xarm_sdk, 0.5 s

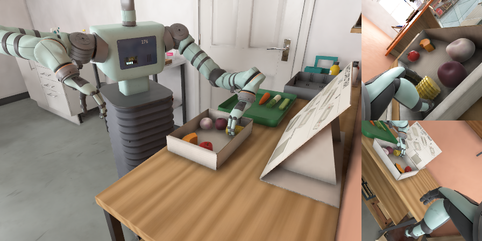R 424 -301 1039, 0 0 -100, 87 50 0, 65, tips 13 0 105, 18 77 106, 4 78 105. L 577 153 885, 0 0 -100, -33 94 0, 38, tips 12 -13 104, 17 -63 106, 3 -64 105. Base. Camera 1101 -407 1315, -76 47 -45, 54 84 -4
right.set_servo_cartesian([424.0, -301.2, 1038.7, 180.0, -0.2, 119.8])
right.set_gripper_position(685)
right.move_thumb(12.7, 0.4, 104.8)
right.move_index(17.9, 77.5, 105.8)
right.move_middle(3.8, 78.4, 105.3)
left.set_servo_cartesian([577.0, 153.4, 885.3, 179.9, 0.0, -160.4])
left.set_gripper_position(398)
left.move_thumb(12.1, -13.2, 104.4)
left.move_index(17.3, -63.4, 105.6)
left.move_middle(2.8, -63.8, 105.3)
base.move(0.0, 0.0, 0.0)

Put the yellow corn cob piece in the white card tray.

right.set_servo_cartesian([424.0, -301.0, 1038.7, 180.0, -0.2, 119.8])
right.set_gripper_position(692)
right.move_thumb(12.8, 0.3, 104.8)
right.move_index(17.9, 77.6, 105.8)
right.move_middle(3.1, 78.9, 106.1)
left.set_servo_cartesian([576.9, 153.5, 885.7, 179.8, 0.0, -160.4])
left.set_gripper_position(526)
left.move_thumb(11.9, -7.6, 104.4)
left.move_index(17.3, -70.5, 105.6)
left.move_middle(2.7, -70.0, 105.3)
base.move(0.1, 0.1, 0.0)
